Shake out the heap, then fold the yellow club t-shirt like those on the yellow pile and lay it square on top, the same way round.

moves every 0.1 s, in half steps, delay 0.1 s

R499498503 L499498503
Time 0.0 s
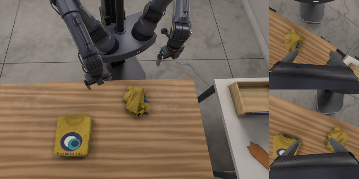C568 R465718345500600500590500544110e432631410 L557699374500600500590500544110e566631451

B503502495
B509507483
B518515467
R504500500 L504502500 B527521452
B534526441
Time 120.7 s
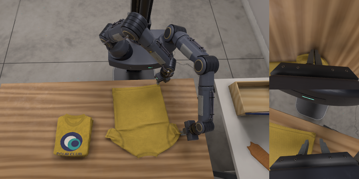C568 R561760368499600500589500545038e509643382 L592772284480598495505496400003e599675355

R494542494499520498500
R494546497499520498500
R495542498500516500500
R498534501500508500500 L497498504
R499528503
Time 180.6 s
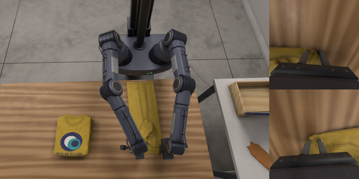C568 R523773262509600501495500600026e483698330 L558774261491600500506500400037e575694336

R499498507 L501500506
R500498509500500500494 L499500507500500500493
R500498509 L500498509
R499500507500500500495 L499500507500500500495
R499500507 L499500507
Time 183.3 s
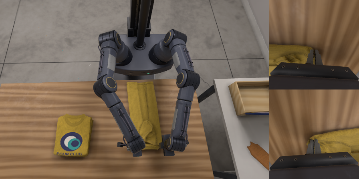C568 R519767265509600501495500600002e476690331 L558767265491600500505500400005e577684339

R483490502 L502490508
R488494502 L501494506
R492498502
hold
hold
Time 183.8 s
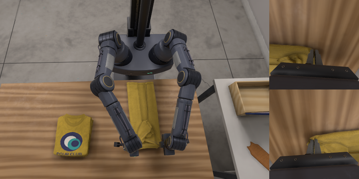C568 R515765265509600501495500600002e473688332 L557765266491600500505500400005e577681339

hold
R499486507497500499500 L502488508498500501500
R498472513495500498500e475480509 L501474515494500501500
R494454526492500498500 L499454528490500503500
R493446541491500496500 L500444541489500504500
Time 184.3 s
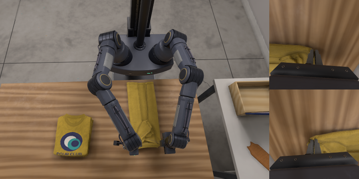C568 R515762267510599498495502600002e470685333 L557762268490599497505498400005e579677341

R494444551488500495500 L499444553489500504500
R493452558487500498500 L499452560488500502500
R494462565487500498500 L497462565488500500500
R494472567488502500500 L496470568488500500500
R494480556491502500500 L497480557490500499500
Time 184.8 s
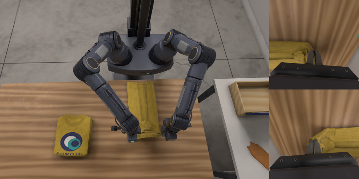C568 R513750281513598487495514599002e457667343 L556750282488598486505486401005e584656355

R496488539494500501500 L498488538495500498500
R497498520 L499496519
hold
hold
hold
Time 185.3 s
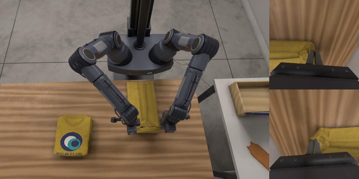C568 R512748287513598483495517598002e454660349 L556748289489598482505483402005e585648362

hold
B496500500
B484499500
B467499500
B454498500
B450498500
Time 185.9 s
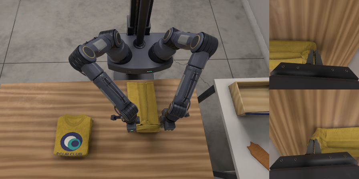C568 R512748293513598484495517598002e453660355 L555748295489598483505483402005e585648369

B453498500
B465499500
L502504495500500500500 B480499500
hold
hold
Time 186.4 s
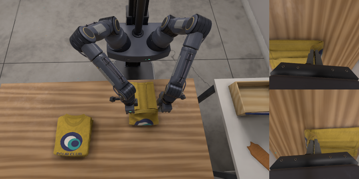C568 R510747315513598483495518598002e451660376 L553747317489598482505482402005e583648389

hold
hold
hold
R499496503
hold
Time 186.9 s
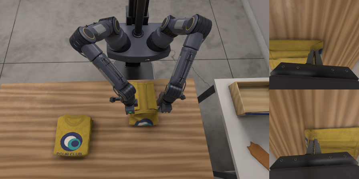C568 R510748314513598483495518598002e451660376 L553748316489598482505482402005e583648389

hold
hold
R500500509 L500500509498500501500
R499504519496500500500 L499504519496500500500
R497508531493500499500 L498508533493500499500
R495512541490500499500 L497512545490500499500
